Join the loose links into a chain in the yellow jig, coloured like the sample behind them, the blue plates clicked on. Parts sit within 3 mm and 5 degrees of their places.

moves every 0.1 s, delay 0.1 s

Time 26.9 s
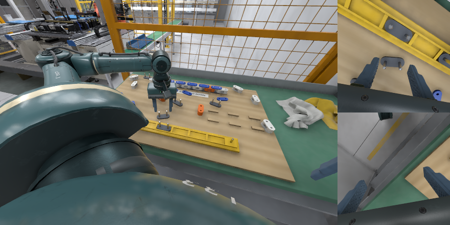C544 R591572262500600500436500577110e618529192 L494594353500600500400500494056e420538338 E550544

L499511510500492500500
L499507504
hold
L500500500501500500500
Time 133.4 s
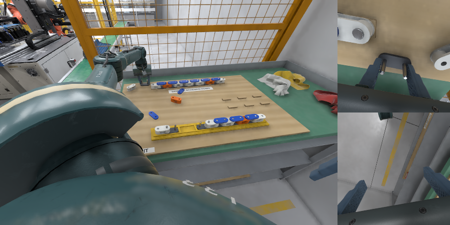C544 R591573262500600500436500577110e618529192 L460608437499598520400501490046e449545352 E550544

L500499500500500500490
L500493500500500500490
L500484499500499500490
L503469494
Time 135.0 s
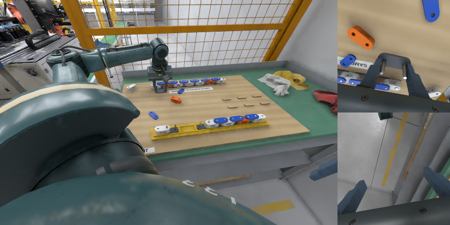C544 R591573262500600500436500577110e618529192 L492589385498598522401501488045e425539341 E550544

Re499500500 L533502446499499500500e516498510
L533502447e522497513
L534500447e528498515
L533501447498499500500e533498515
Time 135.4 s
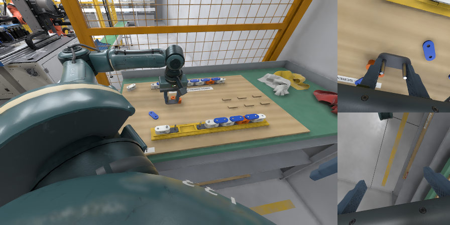C544 R591573262500600500436500577110e618529192 L506589362498598522401501486045e431538345 E550544

L532502447e539498516
L529504452e540500514
L525510460e539501510
L517515473
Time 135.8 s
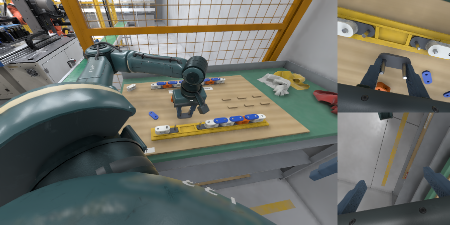C544 R591573262500600500436500577110e618529192 L520591340497598521401501485045e447538352 E550544

L507517488
L501516497
L500511500
L500506500
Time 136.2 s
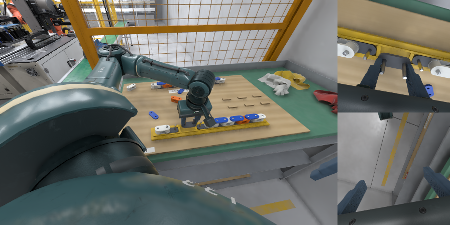C544 R591572262500600500436500577110e618529192 L523597335497598520401501485045e455539353 E550544

hold
hold
hold
L499508502
L498516504
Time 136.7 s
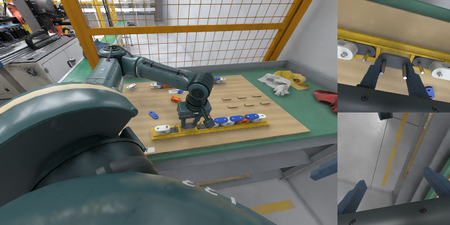C544 R591572262500600500436500577110e618529192 L523598335498598520401501485045e455540353 E550544

L499514503
L500507501
L500503500501500500500
L500503500
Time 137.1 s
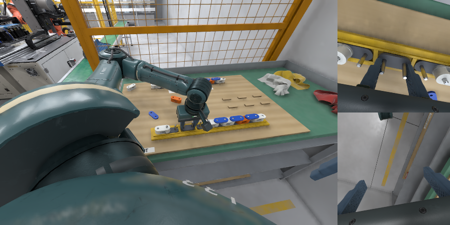C544 R591572262500600500436500577110e618529192 L522603337497598520401501485045e454542353 E550544

L500503500
L500503500
hold
hold
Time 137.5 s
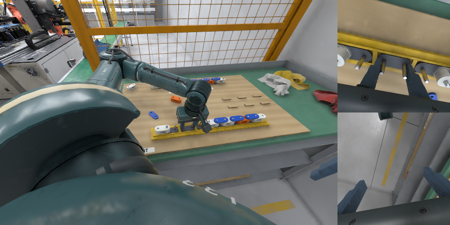C544 R591572262500600500436500577110e618529192 L522605337497598521401501485045e455542353 E550544

hold
L500500500500500500511
hold
hold
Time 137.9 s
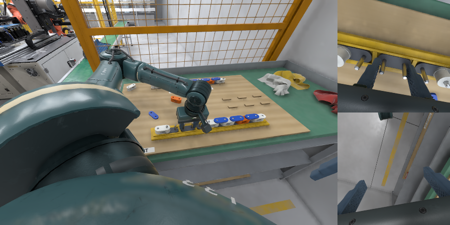C544 R591572262500600500436500577110e618529192 L522605337497598521401500485055e455542353 E550544

hold
L500497500
L500491500
L500482500
L500473501500501500500
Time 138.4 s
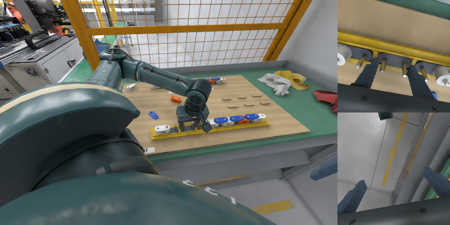C544 R591572262500600500436500577110e618529192 L522603337497598521401501485056e454542353 E550544

L499473510499510502500
L495482525497525505500
L493492536495535506500
L492498539495540507500
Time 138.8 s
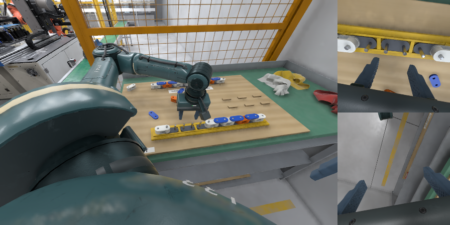C544 R591572262500600500436500577110e618529192 L521593342498598520400497504056e450539352 E550544

L493500538496543506500e486497496
L493501536496544506500e489497497
L492501536496545505500e493499498
L493502535496545505500e496501499
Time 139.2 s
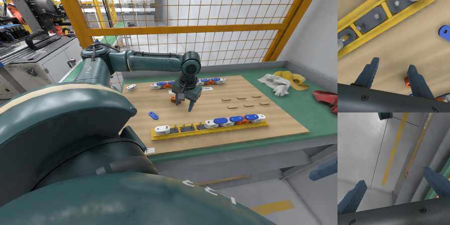C544 R591573262500600500436500577110e618529192 L518593358499599513422491562056e444539350 E550544

L493501535496545504500e499500501
L493501536496544503500e501500501
L493502536496542502500e504501502
L493503535497540502500e507501503
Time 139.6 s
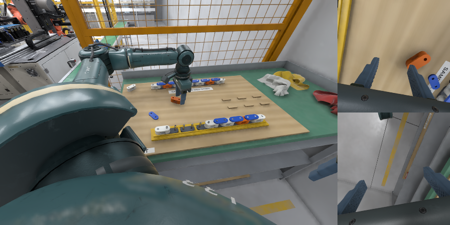C544 R591573262500600500436500577110e618529192 L515594374500600506478494597056e443539350 E550544

L494505531497535501500e508501504
L495508525498528500500e508502503
L496509518499520500500e505502502
L498509509500512500500e504501502
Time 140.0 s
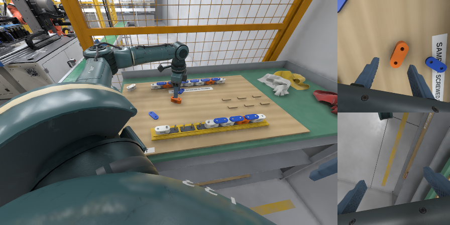C544 R591573262500600500436500577110e618529192 L512596388501600501530499595056e446539351 E550544

L500506503500506500500
hold
hold
hold
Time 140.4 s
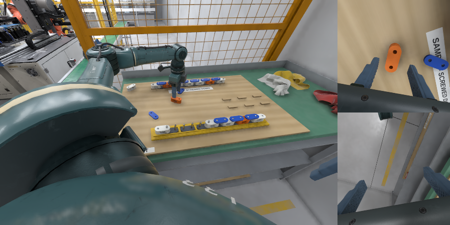C544 R591573262500600500436500577110e618529192 L512598390501600500541500591056e447539351 E550544

L500509499500500500482
L501518498
L501523498
L500524499
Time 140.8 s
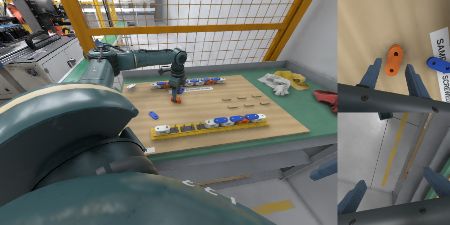C544 R591573262500600500436500577110e618529192 L512603389501600500541500591042e447540351 E550544

L500519500
L500512500
L500505500
hold
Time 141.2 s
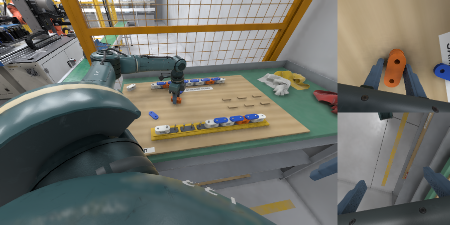C544 R591573262500600500436500577110e618529192 L512610389500600500541500591038e448543352 E550544

hold
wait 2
L500500500500500500462
hold
hold
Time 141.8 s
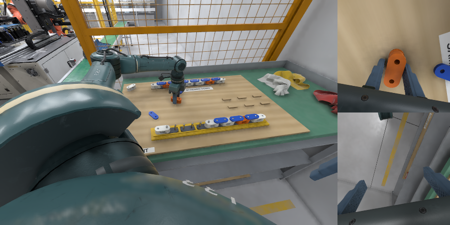C544 R591573262500600500436500577110e618529192 L512610389501600500541500591030e448543352 E550544

hold
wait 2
L500496500
L500489500
L501476496500497500500
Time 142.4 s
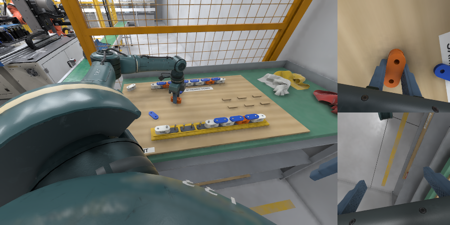C544 R591573262500600500436500577110e618529192 L512610389500600500541500591027e448542352 E550544

L501461489500492500500
L500458474500487500500
L500470456500484500500
L501484443499483500500
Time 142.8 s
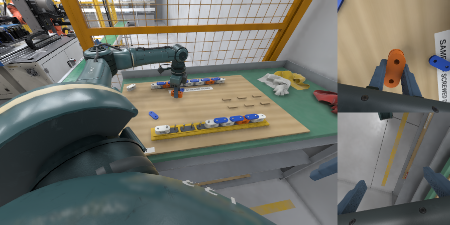C544 R591573262500600500436500577110e618529192 L512595383501600501531499595027e444539351 E550544

L501494437499482500500
L501499437499482500500e490497496
Re500498499 L501501438498483500500e495496498
L501501443498485500500
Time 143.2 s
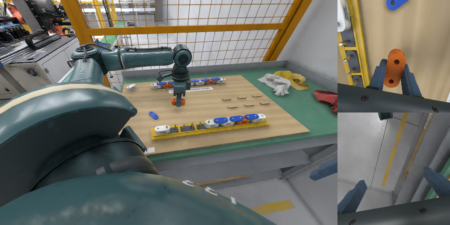C544 R591573262500600500436500577110e618529192 L513592358501600501505499600027e438539348 E550544

L500501453499488500500
L500501466499492500500
L500502478499496500500
L500502488499498500500
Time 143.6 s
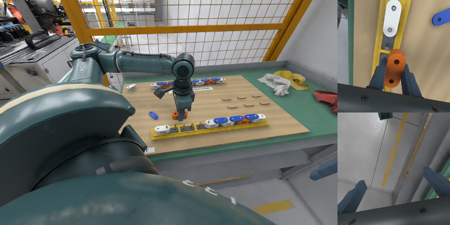C544 R591573262500600500436500577110e618529192 L513592338501600501486499599027e438538348 E550544

L500501495
hold
hold
L501510499
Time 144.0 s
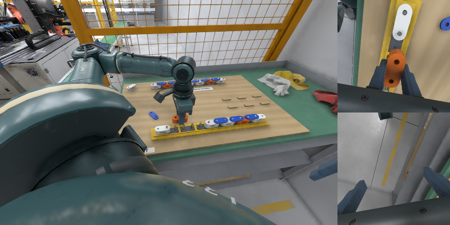C544 R591573262500600500436500577110e618529192 L513592335501600500485500599027e439538348 E550544

L502518499501500501500
L501517500
L500512500
L500512500
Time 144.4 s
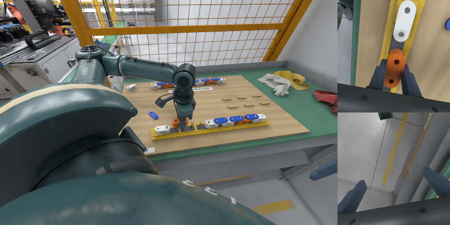C544 R591573262500600500436500577110e618529192 L513598334500600501485499599027e440539349 E550544

L500515500
L500515500
L499512500
L500508499
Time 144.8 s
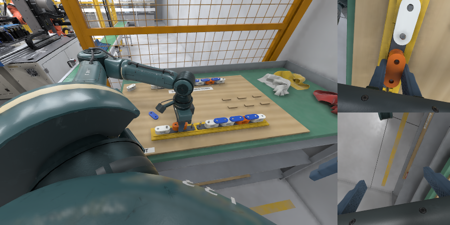C544 R591573262500600500436500577110e618529192 L513604335499600501485499599027e440541349 E550544

L500505500
L500502500
hold
hold
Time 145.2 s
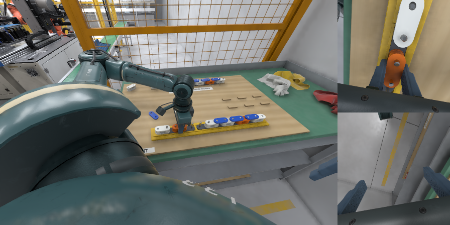C544 R591573262500600500436500577110e618529192 L513606334500600501485499599027e441542349 E550544

L500501500500500500511
hold
L500500500
hold
L500496500
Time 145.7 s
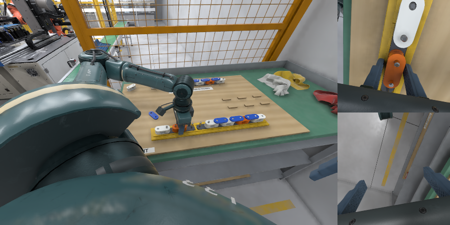C544 R591573262500600500436500577110e618529192 L513607334500600501484499599038e440542349 E550544

L500491500
L500482500
L500471501
L491471511500498500500
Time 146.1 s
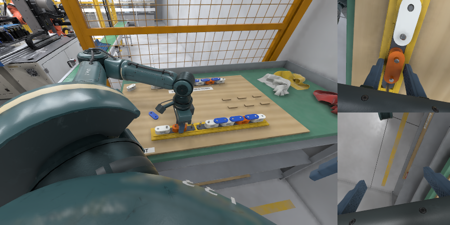C544 R591573262500600500436500577110e618529192 L513602334500600501485499599038e440541349 E550544

L476480529500495500500
L465490543500492500500
L461497547500490500500
L460500547500489500500
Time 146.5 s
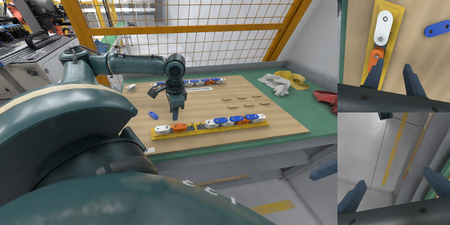C544 R591573262500600500436500577110e618529192 L504593345500600501478499597038e429539344 E550544

L461501547500489500500
L461501548500489500500
L461501547501488501500e487502489
L460502547501488501500e492503494
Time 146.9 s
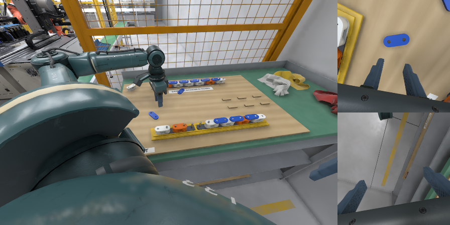C544 R591573262500600500436500577110e618529192 L487593366501600500462500592038e418538336 E550544

L460501548500488500500e496502496
L460501547500488500500
L461501547501488501500
L461501547501488501500
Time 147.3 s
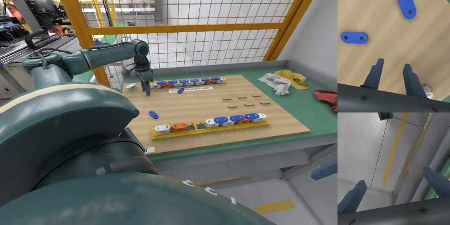C544 R591572262500600500436500577110e618528192 L469592387501600500445501584038e415538334 E550544

L461501548501489501500
L462501547501490500500
L465502544501491500500e524499518
L469504539501492501500e528498519
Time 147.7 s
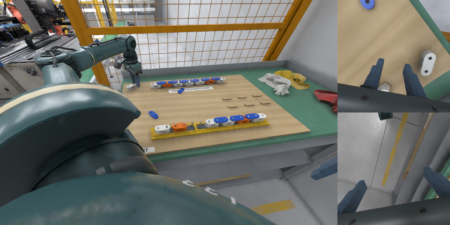C544 R591572262500600500436500577110e618528192 L452593407501600500432501573038e421539339 E550544

Re499498500 L475507532501493501500e531499519
L482510523500495501500
L491508514
L497508506501499501500
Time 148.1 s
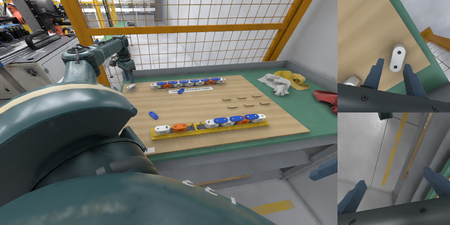C544 R591573262500600500436500577110e618528192 L440596421501600499425502566038e434539346 E550544

hold
L500501501
hold
hold
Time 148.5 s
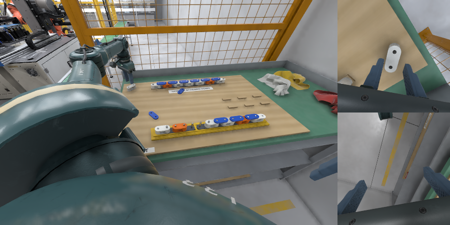C544 R591573262500600500436500577110e618528192 L439598423501600500424500565038e436540347 E550544

hold
L502508500
L502518500
L502524499
L501524499
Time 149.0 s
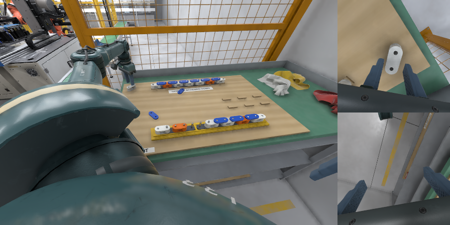C544 R591573262500600500436500577110e618528192 L440602423500600500424500565038e437541348 E550544

L500518500
L500511500
L500505500
hold
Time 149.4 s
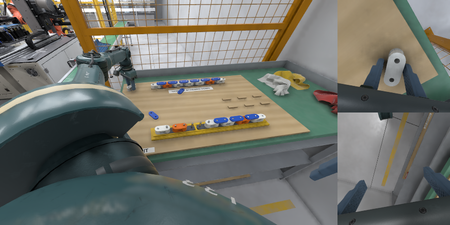C544 R591573262500600500436500577110e618528192 L440610422500600500424500565038e438544348 E550544

hold
L500500500
L500500500500500501462
hold
hold
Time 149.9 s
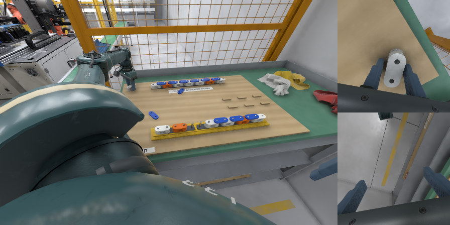C544 R591573262500600500436500577110e618528192 L440611422500600500424500565037e438544348 E550544

hold
L500499500
L500493500
L501484499
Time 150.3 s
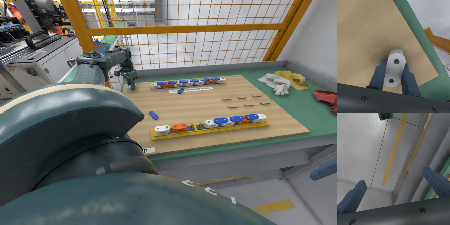C544 R591573262500600500436500577110e618528192 L440610422500600500424500565027e438544348 E550544

L506468495500503499500
L513457489500506499500
L524464478499507500500
L534478469499507500500
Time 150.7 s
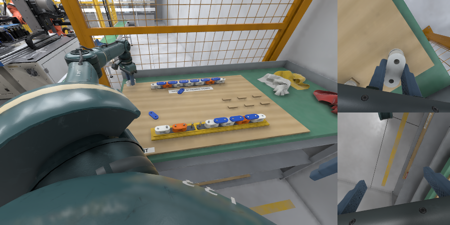C544 R591573262500600500436500577110e618528192 L443598420500600501427500568027e432540345 E550544

L541490463500508500500
L545497458499510499500
L548500455498510499500
L548501455499510499500
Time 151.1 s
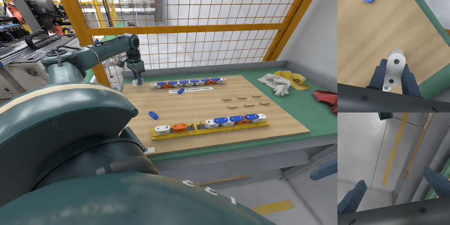C544 R591573262500600500436500577110e618528192 L459591405500600501436499577027e422539339 E550544

L548502455499511500500
L548502456499511500500
L549501456499511499500
L549501455498512499500
